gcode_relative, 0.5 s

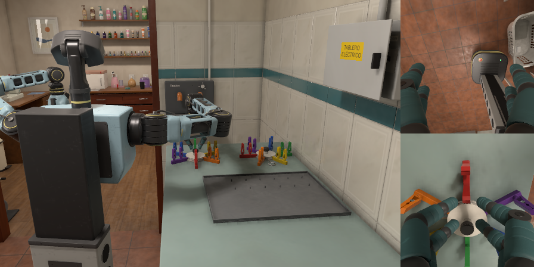R 532 -316 94, -1 -1 -100, -14 99 0, 24, tips 19 -20 131, 19 20 131, -19 20 131, -19 -20 131. L 407 284 225, 0 0 -100, 0 -100 0, 112, tips 19 66 131, 19 -66 131, -19 -66 131, -19 66 131. Base. Camera -914 -487 582, 95 10 -28, 10 -100 -1

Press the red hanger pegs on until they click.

T1 G91 G1 X-0.9 Y-0.2 Z-9.4 A0.0 B0.0 C0.0 S24.9
